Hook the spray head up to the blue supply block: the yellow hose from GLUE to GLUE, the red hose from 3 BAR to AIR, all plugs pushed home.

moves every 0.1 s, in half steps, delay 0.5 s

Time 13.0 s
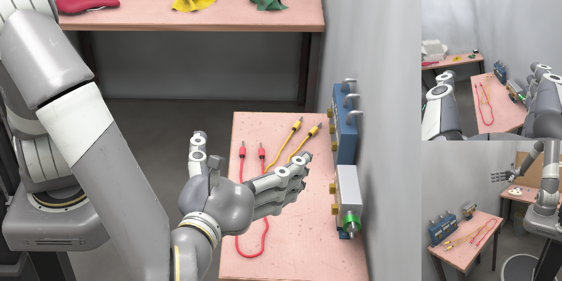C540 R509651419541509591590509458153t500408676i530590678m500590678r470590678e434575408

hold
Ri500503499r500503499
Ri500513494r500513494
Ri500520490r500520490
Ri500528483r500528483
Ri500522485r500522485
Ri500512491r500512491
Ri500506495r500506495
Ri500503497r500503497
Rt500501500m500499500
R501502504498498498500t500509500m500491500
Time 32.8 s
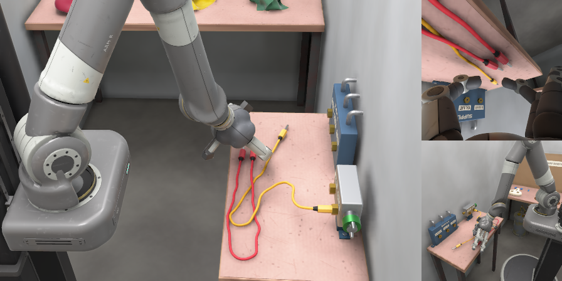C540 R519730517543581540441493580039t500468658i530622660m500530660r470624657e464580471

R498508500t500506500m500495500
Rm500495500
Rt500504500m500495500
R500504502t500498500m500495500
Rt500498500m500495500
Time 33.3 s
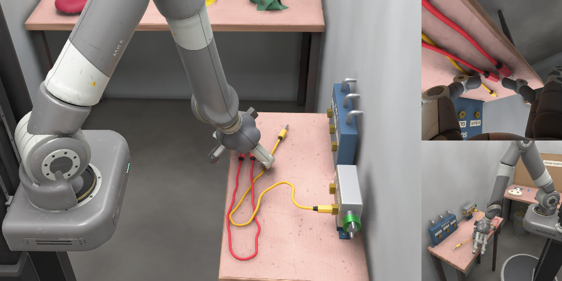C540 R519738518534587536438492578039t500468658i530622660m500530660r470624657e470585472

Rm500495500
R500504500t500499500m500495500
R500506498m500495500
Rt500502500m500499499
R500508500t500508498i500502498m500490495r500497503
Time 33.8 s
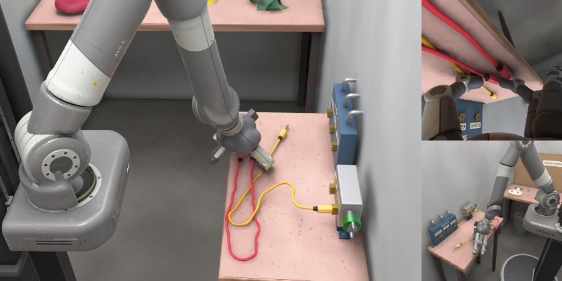C540 R519738518534587535438493578029t500471658i530621660m500523660r470624657e470585472

Rt500515495i500498501m500480488r500493506
R498506500t500519492i500495504m500474484r500493506
Rt500518493i500494505m500479488r500492506
Rt500517494i500495503r500492506
Ri500496502m500480488r500492506
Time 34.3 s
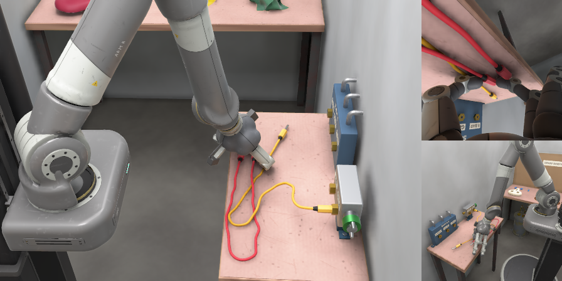C540 R519739518534587535438493578025t500471657i530621661m500519660r470624657e470585473

Rt500517492i500497502m500478486r500492505
Rt500517492i500492505m500477485r500492505
Rt500518491i500492505m500476484r500492505
Ri500495503r500492505
Rt500518491i500497501m500475483r500493504
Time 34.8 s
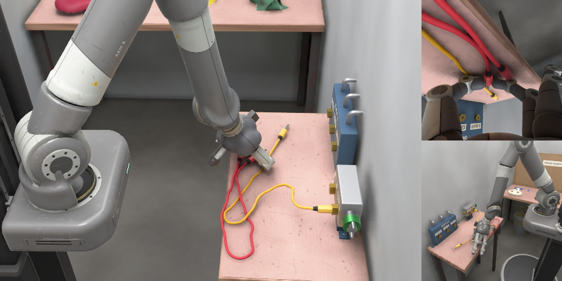C540 R520739517534587535438493578009t500478656i530611668m500510658r470614666e471585472

hold
Ri500497501
Rt500518491i500495502r500498501
hold
Ri500495502m500474482
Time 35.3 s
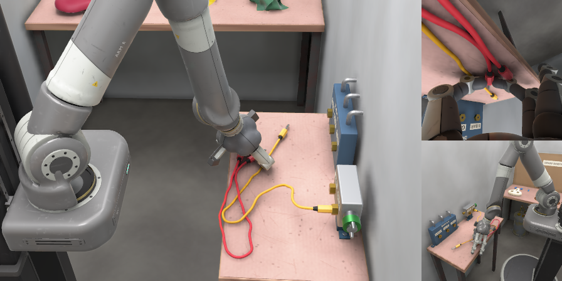C540 R519739517534587535438493578008t500479657i530603673m500510659r470602673e471585472

hold
hold
hold
hold
hold
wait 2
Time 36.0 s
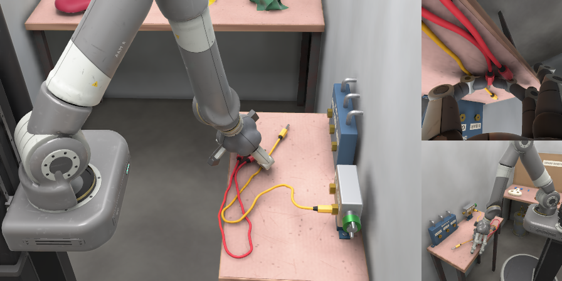C540 R519739517534587535438493578008t500480657i530595676m500511660r470598676e471585472

R497500504
R498494502
R499480496500504500500
R500466486500508500500t500515492i500498501m500477485r500498501
R501460468498516500500t500511494i500495502m500482489r500496501
R504462452496522499500t500508496i500496502m500486492r500497501
R506472438496530499500t500509496i500499500m500485491
R512480427494536499500i500502499r500499500
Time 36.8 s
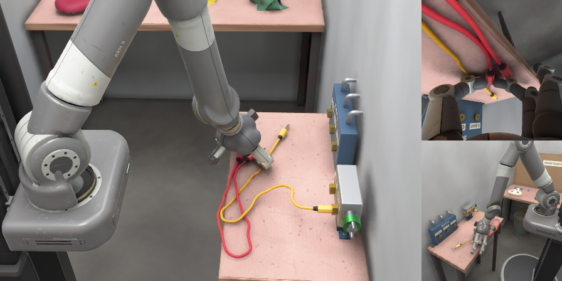C540 R519738517534587535438493578008t500480657i530595676m500511660r470598676e469584471

R519484422494538501500i500503499
R525484421494538501500t500511494m500482489r500500499
R531484420494538499500t500513493m500480487
R537484423492538499500t500515492m500477485
R543484422492536499500t500516491m500475483r500501500
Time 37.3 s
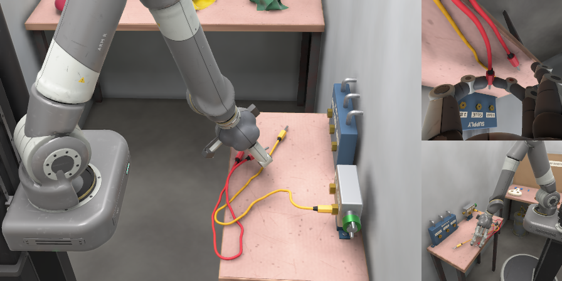C540 R520729505541588525456495590008t500480658i530591678m500511661r470594677e456577469

R547486424494536499500t500518490m500473481
R547488435494530499500
R543490450494522499500
R531494469496514499500
R517498484498508500500
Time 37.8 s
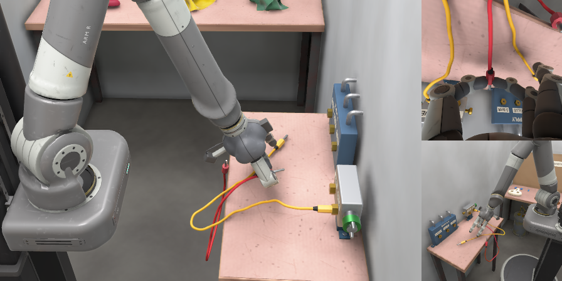C540 R528724482546589505490500600008t500481658i530594677m500511661r470594676e451575473

R507500493498504500500
R502500498t500515490m500474482
R502500498t500512493i500497501m500479487r500497501
Rt500509495i500496502m500484491r500495502
R500500500t500508495i500498501m500485491r500498501
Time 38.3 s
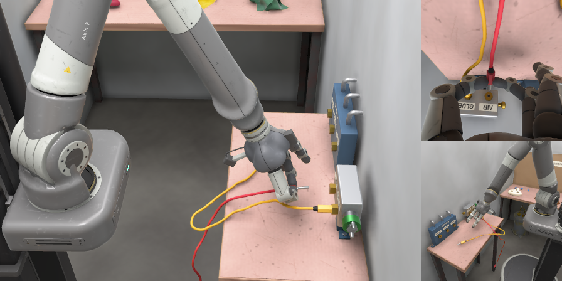C540 R539721468546589492512503599007t500481658i530594677m500511661r470594676e452578478

Ri500501500r500501500
Ri500502499
hold
hold
hold
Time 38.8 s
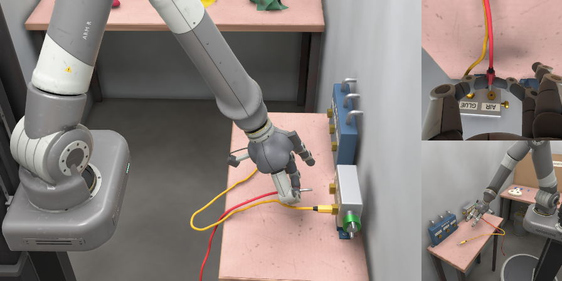C540 R540721467546588491513504599007t500481658i530591678m500511661r470591677e453578479

Ri500501499r500501499
hold
hold
hold
hold
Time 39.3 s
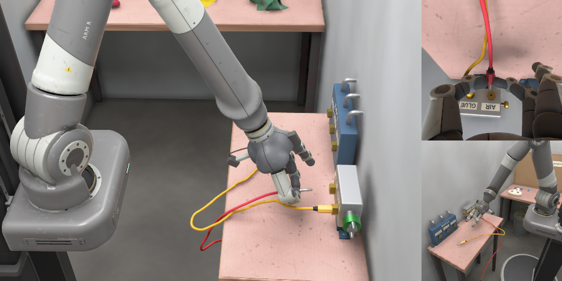C540 R540721468546588491513504599008t500481658i530593677m500511661r470593677e453578479

hold
hold
hold
hold
hold
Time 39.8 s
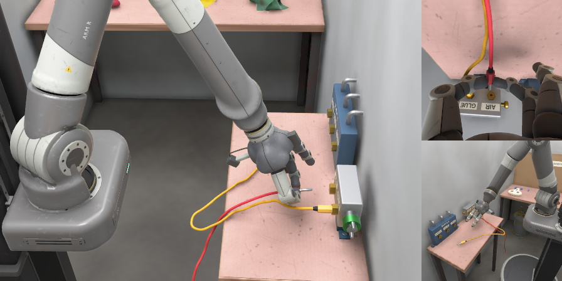C540 R540721468546588491513504599008t500481658i530594676m500511661r470594676e453578479

hold
hold
hold
hold
hold
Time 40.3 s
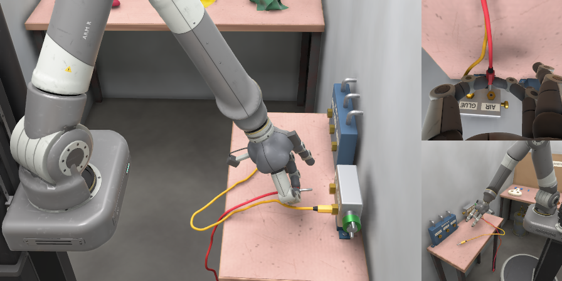C540 R540721468546588491513504599008t500481658i530594676m500511661r470594676e453578479

hold
hold
hold
hold
hold
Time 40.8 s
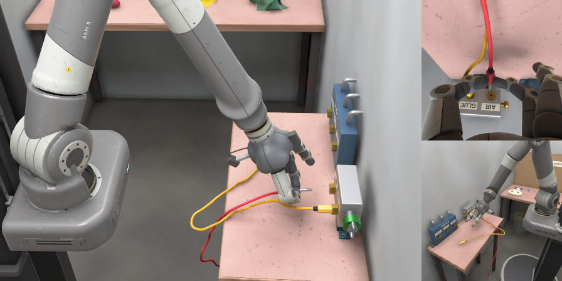C540 R540721468546588491513504599008t500481658i530594676m500511661r470594676e453578479

hold
hold
hold
hold
hold
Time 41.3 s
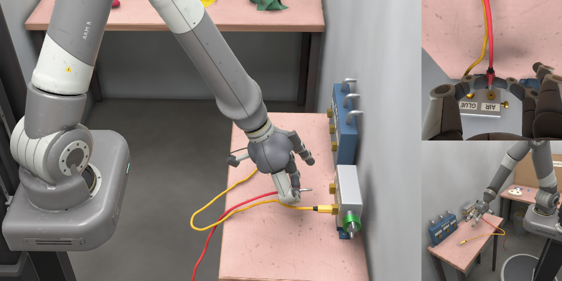C540 R540721468546588491513504599008t500481658i530594676m500511661r470594676e453578479

hold
hold
hold
hold
hold
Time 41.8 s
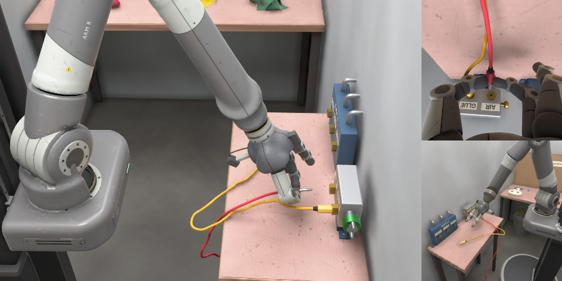C540 R540721468546588491513504599008t500481658i530594676m500511661r470594676e453578479

hold
hold
hold
hold
hold
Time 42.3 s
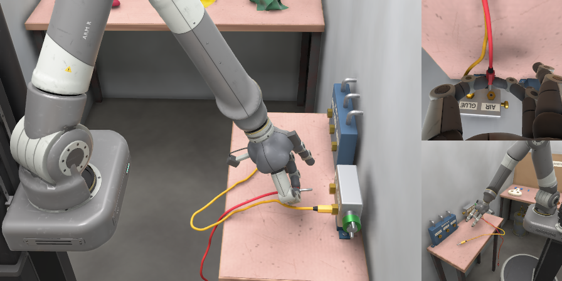C540 R540721468546588491513504599008t500481658i530594676m500511661r470594676e453578479

hold
hold
hold
hold
hold
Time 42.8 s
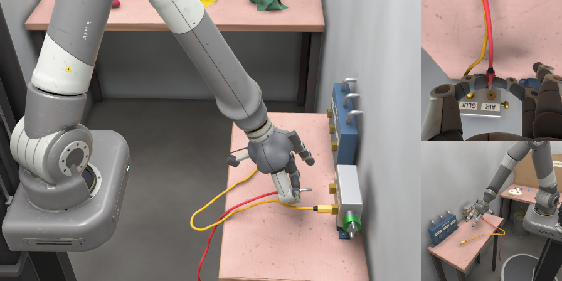C540 R540721468546588491513504599008t500481658i530594676m500511661r470594676e453578479

hold
hold
hold
hold
hold
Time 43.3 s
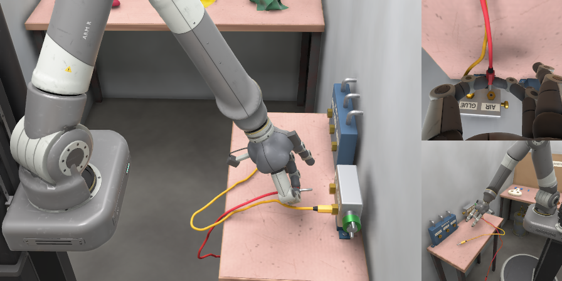C540 R540721468546588491513504599008t500481658i530594676m500511661r470594676e453578479

hold
hold
hold
hold
hold
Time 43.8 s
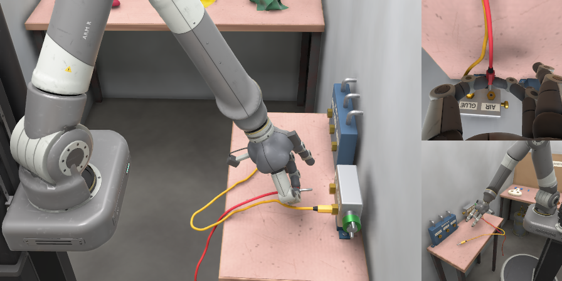C540 R540721468546588491513504599008t500481658i530594676m500511661r470594676e453578479

hold
hold
hold
hold
hold
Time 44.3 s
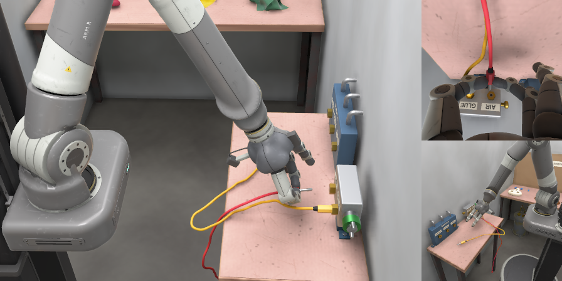C540 R540721468546588491513504599008t500481658i530594676m500511661r470594676e453578479

hold
hold
hold
hold
hold
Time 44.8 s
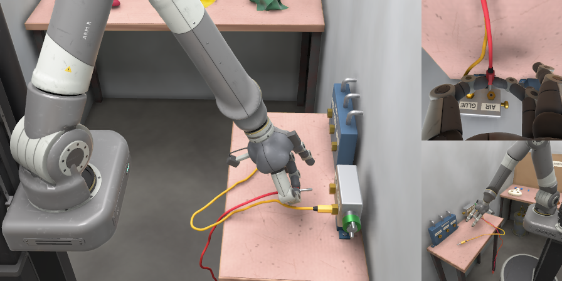C540 R540721468546588491513504599008t500481658i530594676m500511661r470594676e453578479

hold
hold
hold
hold
hold
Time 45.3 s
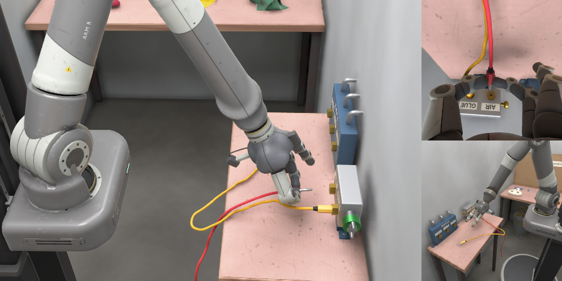C540 R540721468546588491513504599008t500481658i530594676m500511661r470594676e453578479

hold
hold
hold
hold
hold
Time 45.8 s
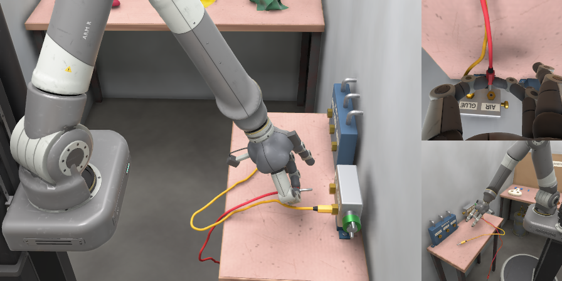C540 R540721468546588491513504599008t500481658i530594676m500511661r470594676e453578479

hold
hold
hold
hold
hold
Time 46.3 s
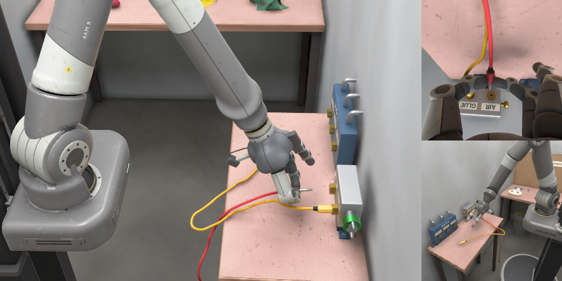C540 R540721468546588491513504599008t500481658i530594676m500511661r470594676e453578479

hold
hold
hold
hold
hold
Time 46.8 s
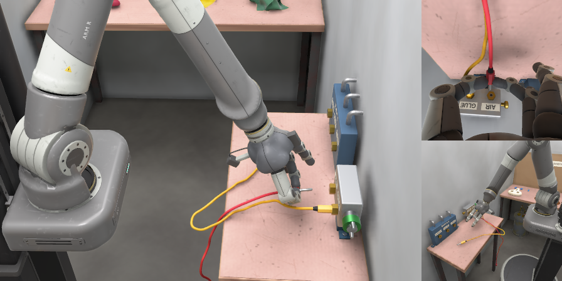C540 R540721468546588491513504599008t500481658i530594676m500511661r470594676e453578479

hold
hold
hold
hold
R510498500501498506500
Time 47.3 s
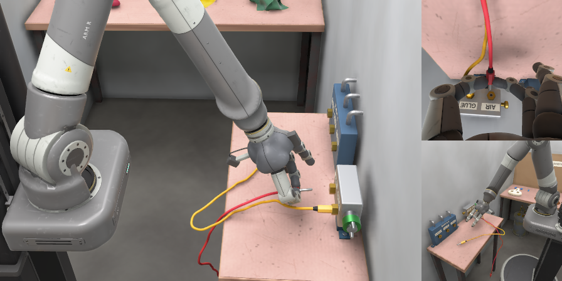C540 R540721468546588491513504599008t500481658i530594676m500511661r470594676e453578479

R522494500502494514500
R531492499503492519500t500509495i500501500m500484490
R533492499503492521500t500511494m500482488
R529492499502494514500t500512493m500479487
R524496500503498507500t500514492m500477485
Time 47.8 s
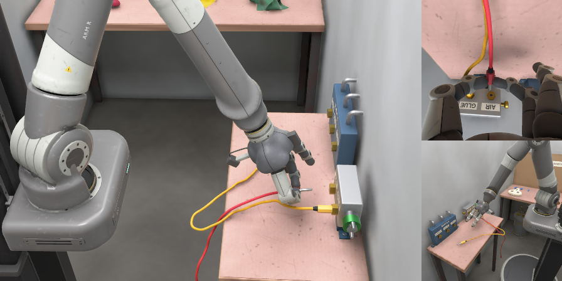C540 R540721468545589491513504599008t500481658i530594676m500511661r470594676e454578478

R520498499502500502500i500499500m500478485r500500501
R519498497m500477485
R514500498t500516490m500475482
R514498500t500513493m500479487
R504500501499500494500t500504498m500492496
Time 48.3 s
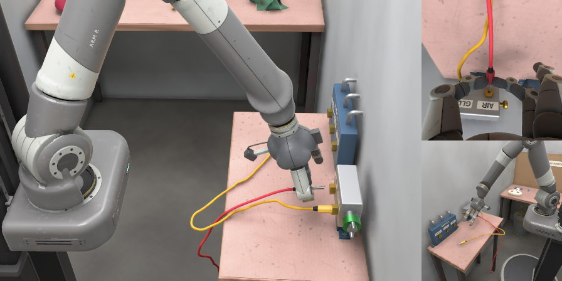C540 R547720468532595495506503600008t500481658i530595676m500511661r470594676e461579471

R496502499500500488500t500499500m500501500r500500499
R492504501499500484500t500498500m500502500
R490506500497500479500t500497500m500504500
R486508500498502473500t500495500m500504500r500501500
R482510499497502467500t500505498i500530481m500494496r500530481
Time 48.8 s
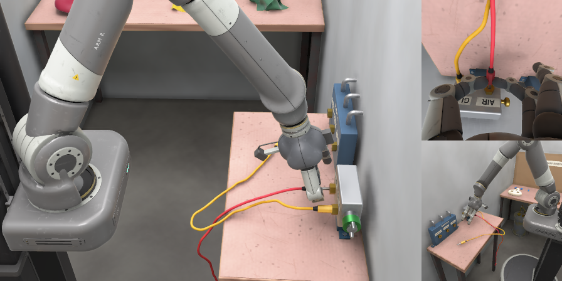C540 R551720467532595495507503600007t500481658i530594676m500511661r470594677e463580471

R484510499497502467500t500513494i500525486m500483490r500525486
R486508498496500473500t500519491i500512493m500474484r500512493e497512534
R490506496496500485500t500519490i500492505m500473482r500492505e501508518
R498502498499500494500i500492506r500493505
R504498499t500514493i500492505m500477486r500498502
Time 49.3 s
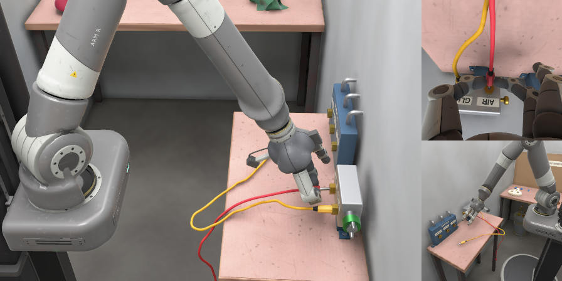C540 R549721467550586493508503600016t500477658i530595676m500515661r470596676e458580477

R509494497t500510495i500492505m500481490r500501500
R517492497t500508496i500492505m500484492
R523496496t500510494i500492505m500481489
R531496497t500512493i500494503m500479487
R537500496t500514493i500497501m500477486r500502499
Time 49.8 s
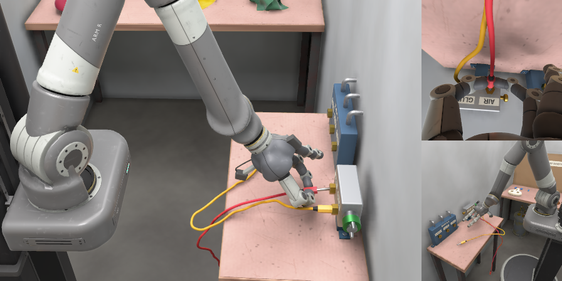C540 R547722467564577492509503600009t500481658i530610669m500513660r470606672e458582481

R545500495t500515492i500499500m500474484
R545500497t500516491i500498501m500472482
R535502498t500516492i500497501
Rm500475485
Rt500513495
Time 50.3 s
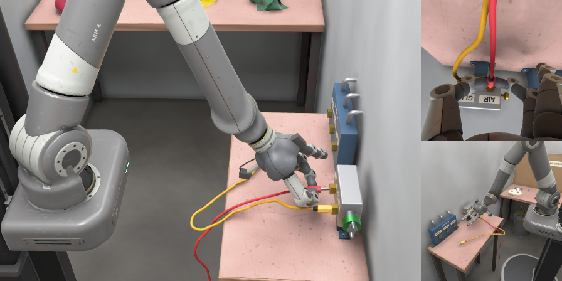C540 R550721467563577492509504600009t500481657i530598675m500514660r470606672e460582481

R505508497
hold
hold
hold
hold
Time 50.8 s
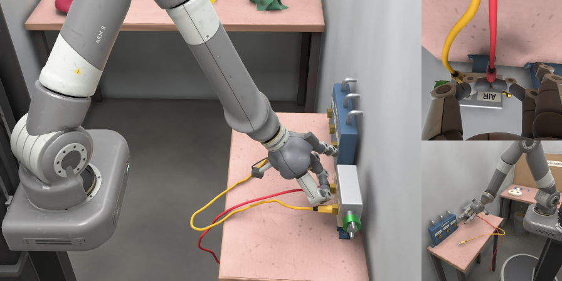C540 R556720466564576492509503600001t500485654i530595676m500509658r470608670e462583480

hold
hold
hold
hold
hold
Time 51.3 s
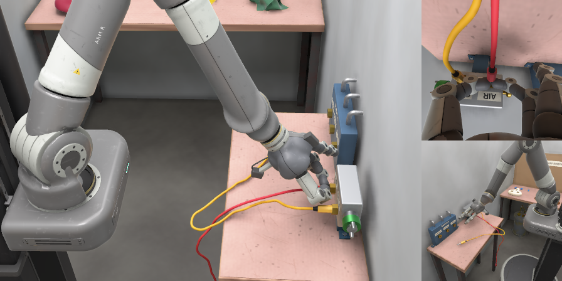C540 R556720466564576492508503600000t500486655i530595676m500509658r470608670e461583480

hold
hold
hold
hold
hold
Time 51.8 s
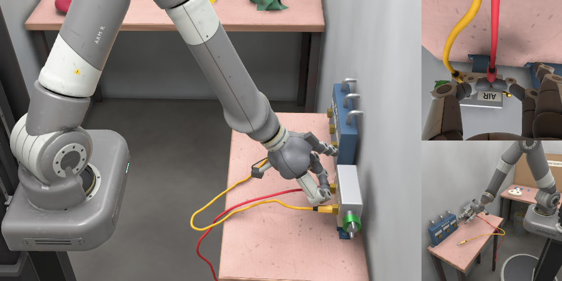C540 R556720466564576492508503600000t500486655i530595676m500509658r470608670e461583480

hold
hold
hold
hold
hold
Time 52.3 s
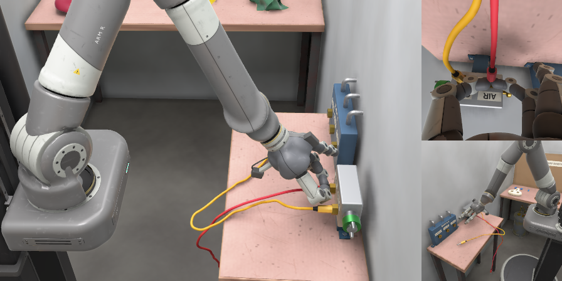C540 R556720466564577492508503600000t500486655i530595676m500509658r470608670e461583480

hold
hold
hold
hold
hold
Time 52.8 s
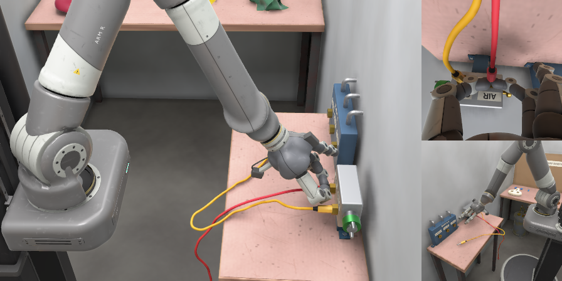C540 R556720466564577492508503600000t500486655i530595676m500509658r470608670e461583480

hold
hold
hold
hold
hold
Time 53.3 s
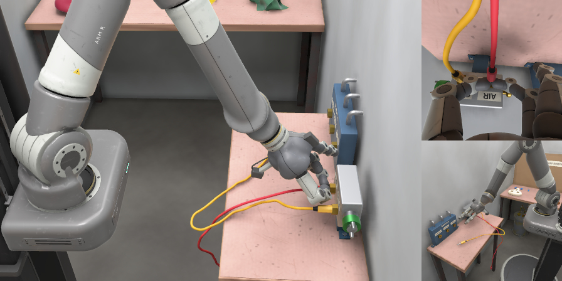C540 R556720466564577492508503600000t500486655i530595676m500509658r470608670e461583480

hold
hold
hold
hold
hold
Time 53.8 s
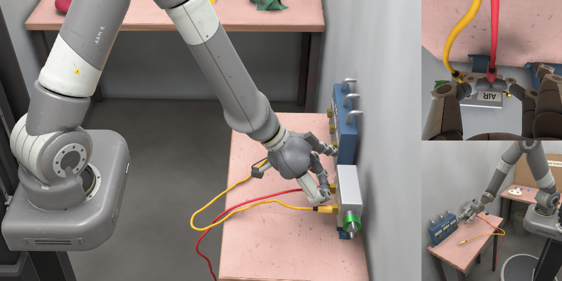C540 R556720466564577492508503600000t500486655i530595676m500509658r470608670e461583480

hold
hold
hold
hold
hold
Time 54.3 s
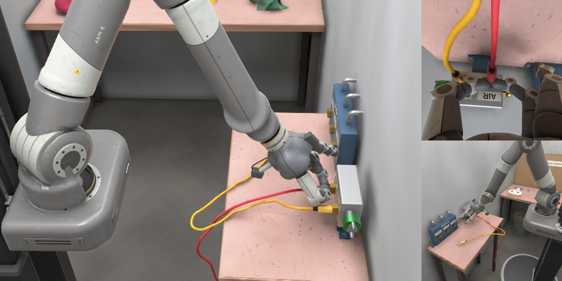C540 R556720466564577492508503600000t500486655i530595676m500509658r470608670e461583480

hold
hold
hold
hold
hold
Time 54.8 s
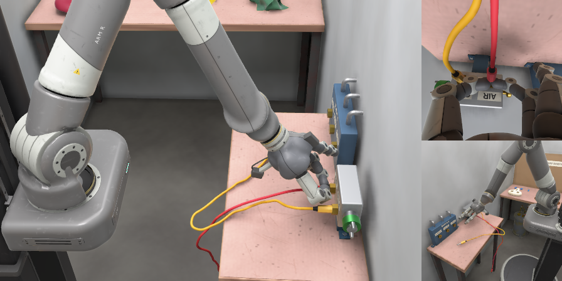C540 R556720466564577492508503600000t500486655i530595676m500509658r470608670e461583480

hold
hold
hold
hold
hold
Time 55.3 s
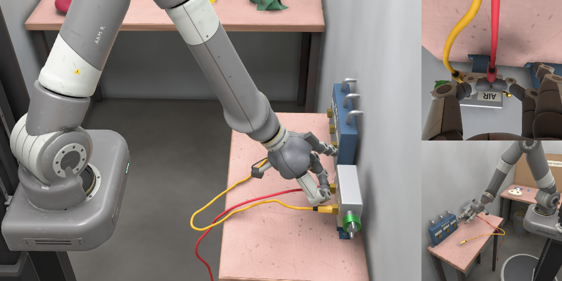C540 R556720466564577492508503600000t500486655i530595676m500509658r470608670e461583480

hold
hold
hold
hold
hold
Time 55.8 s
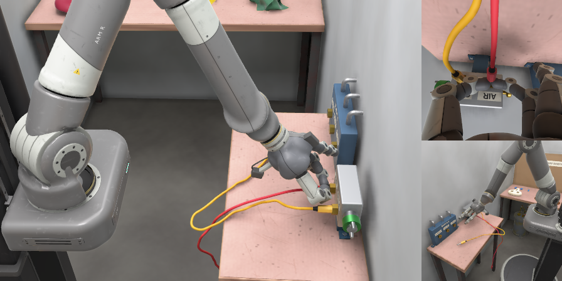C540 R556720466564577492508503600000t500486655i530595676m500509658r470608670e461583480

hold
hold
hold
hold
hold
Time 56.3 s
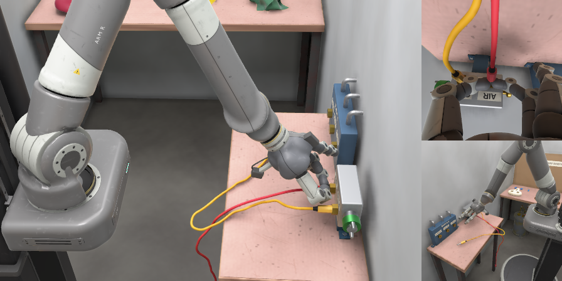C540 R556720466564577492508503600000t500486655i530595676m500509658r470608670e461583480

hold
hold
hold
hold
hold
